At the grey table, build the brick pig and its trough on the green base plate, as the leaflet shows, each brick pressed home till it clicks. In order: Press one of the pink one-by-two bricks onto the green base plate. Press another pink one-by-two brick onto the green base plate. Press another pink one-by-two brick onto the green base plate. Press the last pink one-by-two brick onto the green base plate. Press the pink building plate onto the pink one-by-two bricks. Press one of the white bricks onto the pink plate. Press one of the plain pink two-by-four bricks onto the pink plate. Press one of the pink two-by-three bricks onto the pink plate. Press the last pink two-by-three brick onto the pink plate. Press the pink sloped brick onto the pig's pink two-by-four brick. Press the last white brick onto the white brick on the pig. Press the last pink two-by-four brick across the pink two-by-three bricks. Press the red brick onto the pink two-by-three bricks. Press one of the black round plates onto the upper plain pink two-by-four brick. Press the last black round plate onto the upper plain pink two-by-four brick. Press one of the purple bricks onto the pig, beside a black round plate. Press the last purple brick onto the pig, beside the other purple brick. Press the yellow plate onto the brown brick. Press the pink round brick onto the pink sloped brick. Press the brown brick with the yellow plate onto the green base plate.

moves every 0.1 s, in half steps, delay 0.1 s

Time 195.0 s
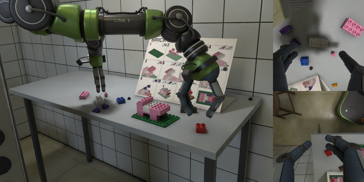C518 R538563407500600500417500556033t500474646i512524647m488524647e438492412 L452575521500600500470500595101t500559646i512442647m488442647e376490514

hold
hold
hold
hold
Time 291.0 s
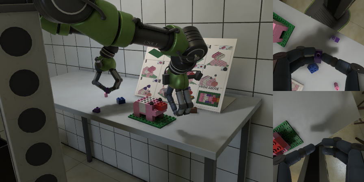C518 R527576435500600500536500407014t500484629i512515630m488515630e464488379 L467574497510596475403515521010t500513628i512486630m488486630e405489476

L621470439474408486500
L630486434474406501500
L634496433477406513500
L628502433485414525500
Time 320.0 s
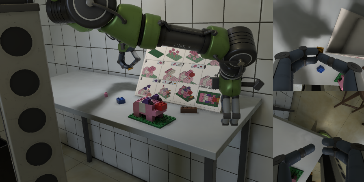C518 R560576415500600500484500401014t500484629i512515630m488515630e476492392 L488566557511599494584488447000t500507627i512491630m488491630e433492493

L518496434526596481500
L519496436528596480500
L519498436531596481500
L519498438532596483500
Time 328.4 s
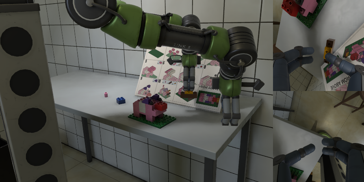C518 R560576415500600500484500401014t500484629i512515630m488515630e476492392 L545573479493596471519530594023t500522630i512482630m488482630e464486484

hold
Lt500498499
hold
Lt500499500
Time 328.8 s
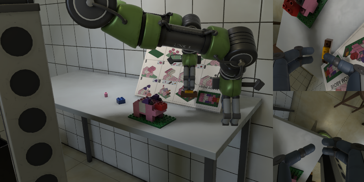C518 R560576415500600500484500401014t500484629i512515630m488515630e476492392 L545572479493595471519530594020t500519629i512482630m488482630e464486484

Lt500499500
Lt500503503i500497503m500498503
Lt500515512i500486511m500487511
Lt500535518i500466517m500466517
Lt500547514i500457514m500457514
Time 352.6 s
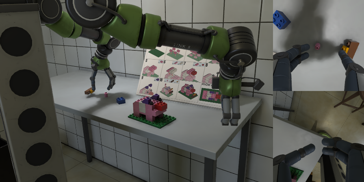C518 R560576415500600500484500401014t500484629i512515630m488515630e476492392 L455583540507600497406508533071t500560650i512471645m488470646e420491473

L499538498t500499500
L499528498
hold
L496524500
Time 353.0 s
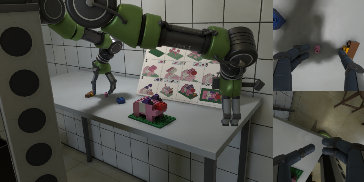C518 R560577415500600501484501401014t500484629i512515630m488515630e476491392 L456588540504600499406504532071t500560650i512472645m488471645e422491476

hold
hold
hold
hold
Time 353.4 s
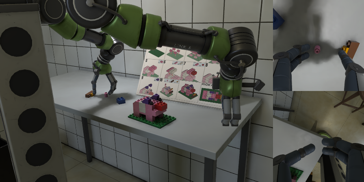C518 R560577415500600501484501401014t500484629i512515630m488515630e476492392 L456588540502600500405502532070t500559650i512472645m488471645e422492477

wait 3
Lt500500501
Lt500502500i500499500m500499500
Lt500499500i500501500m500501500
hold
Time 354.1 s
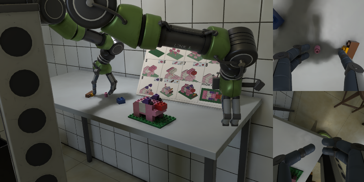C518 R560577415500600501484501401014t500484629i512515630m488515630e476492392 L456588540502600500405502532071t500559650i512472645m488471645e422492477

Li500501500m500501500
hold
hold
hold
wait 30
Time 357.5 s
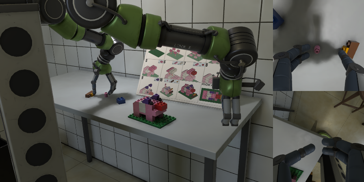C518 R560576415500600501484501401014t500484629i512515630m488515630e476492392 L456588540502600500405502532070t500559650i512473645m488471645e422492477

hold
hold
hold
hold
hold
hold
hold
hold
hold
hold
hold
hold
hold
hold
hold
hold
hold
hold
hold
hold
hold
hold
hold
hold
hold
Lt500502500i500498500m500498500
Lt500500501i500499500m500499500
Lt500499501
Li500501500m500501500
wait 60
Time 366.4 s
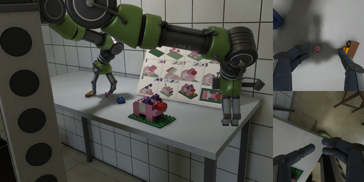C518 R560576415500600501484501401014t500484629i512515630m488515630e476492392 L456588540502600500405502532070t500559650i512473645m488471645e422492477

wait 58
L495520498t500499500i500498500m500498500
L495518498t500500499i500488502m500489502
L495516498t500501497i500475502m500476502
L495514498t500501496i500471501m500472501
L495512498t500501496
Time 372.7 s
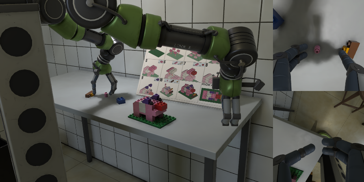C518 R560576415500600501484501401014t500484629i512515630m488515630e476492392 L456588540503600500405503532081t500560649i512462647m488461647e422492477

Lt500500497
L495506498m500496499
hold
L497504499
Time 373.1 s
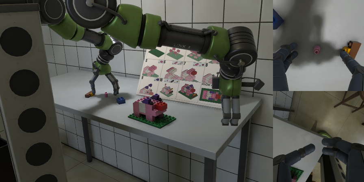C518 R560576415500600500484500401014t500484629i512515630m488515630e476492392 L456589540504600499406505533103t500562644i512442647m488441647e422492476

L497502499t500499501
hold
L497500499t500498502
hold
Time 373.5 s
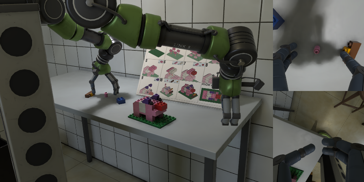C518 R560576415500600500484500401014t500484629i512515630m488515630e476492392 L455588540506600498406506533103t500562644i512441647m488441647e421491476

L497500499
L497500499t500498501
L499498498
L499498498t500498501
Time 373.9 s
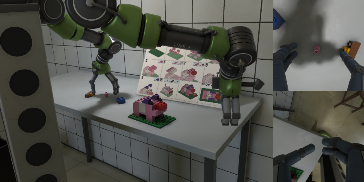C518 R560576415500600500484500401014t500484629i512515630m488515630e476492392 L455588540506600498406506533103t500561645i512441647m488441647e421491475

L499498498
L497496499
Lt500499500
hold
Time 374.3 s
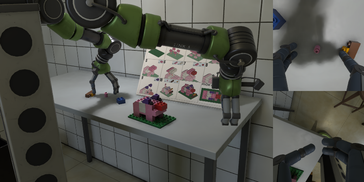C518 R560576415500600500484500401014t500484629i512515630m488515630e476492392 L455588540507600498406507533101t500559646i512441647m488441647e421491475

L499498498
Lt500501499
hold
hold
Lt500501500
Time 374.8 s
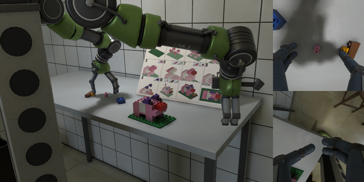C518 R560576415500600500484500401014t500484629i512515630m488515630e476492392 L455587540507600497406508533101t500560645i512441647m488441647e421491475

Lt500501500
L500496500
L504488498t500501500
L505478497
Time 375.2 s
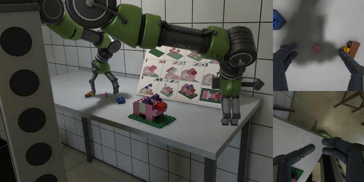C518 R560576415500600500484500401014t500484629i512515630m488515630e476492392 L455587540507600497406508533102t500560645i512441647m488441647e421491475

L505470496
L504464500502500499500
L505458506503498496500
L513462518510496493500
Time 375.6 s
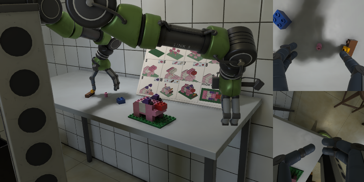C518 R560576415500600500484500401014t500484629i512515630m488515630e476492392 L457582540507600498406508533103t500561645i512441647m488441647e420491474

L521474536518494487500
L531488552529492482500
L535500561534490478500
L538506562535490477500t500499500
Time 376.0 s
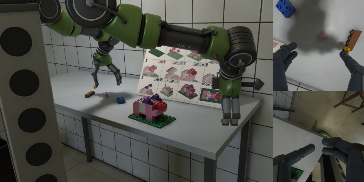C518 R560576415500600500484500401014t500484629i512515630m488515630e476492392 L460578546514599509405511530103t500561645i512441647m488441647e419491472

L536508558534492478500
L531508552529492482500
L523506540523494487500
L517504527514496491500
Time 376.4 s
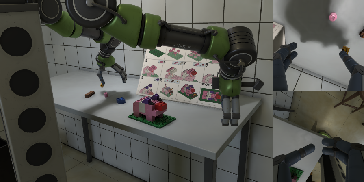C518 R560576415500600500484500401014t500484629i512515630m488515630e476492392 L466580556524593527405516528102t500560645i512441647m488441647e420491473

hold
hold
hold
hold
hold
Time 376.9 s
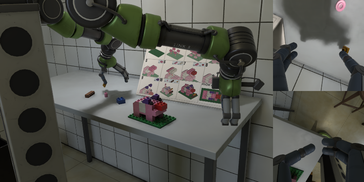C518 R560576415500600500484500401014t500484629i512515630m488515630e476492392 L468580558526591531406517528102t500560645i512441647m488441647e420491475

Lt500503500i500497500m500498500
Lt500507501i500492500m500493501
Lt500509501i500489500m500488500
Lt500509501i500488500m500488500
Lt500507500
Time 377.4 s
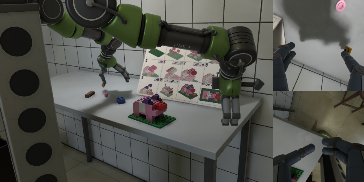C518 R560576415500600500484500401014t500484629i512515630m488515630e476492392 L468580558526591531406517528116t500567646i512434647m488433647e420491475

Lt500506499
Li500499500
Lt500503499
hold
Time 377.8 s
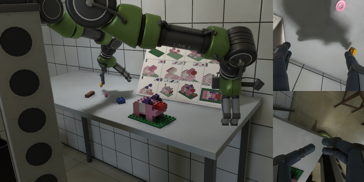C518 R560576415500600500484500401014t500484629i512515630m488515630e476492392 L468580558526591531406517528126t500575646i512426647m488426647e420491475

hold
hold
L498500501t500499500i500505500m500504500
L498504501i500512500m500512500
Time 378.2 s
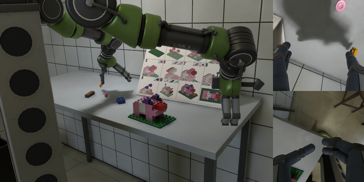C518 R560576415500600500484500401014t500484629i512515630m488515630e476492392 L468580558526591531406517528126t500577645i512426647m488426647e420491475

L498506501
L499506498i500510499m500510499
L499506498i500510499m500510499
L499506498i500511499m500511499
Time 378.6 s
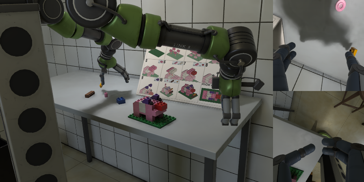C518 R560576415500600500484500401014t500484629i512515630m488515630e476492392 L468581558526591531406517528120t500576645i512438647m488438647e421491475

Li500511500m500512500
L498506501i500512498m500513498
L498506501i500513493m500513493
L497506499i500513489m500513488
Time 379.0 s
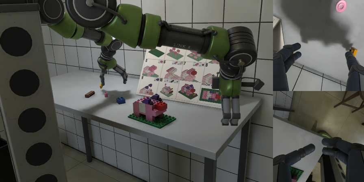C518 R560576415500600500484500401014t500484629i512515630m488515630e476492392 L468582558526591531406517528106t500576645i512452646m488453646e421491475

L499506498i500513486m500512486
L499506498i500511490m500511490
L499506498t500496502i500498502m500498502
L497506499t500488504i500499505m500500505
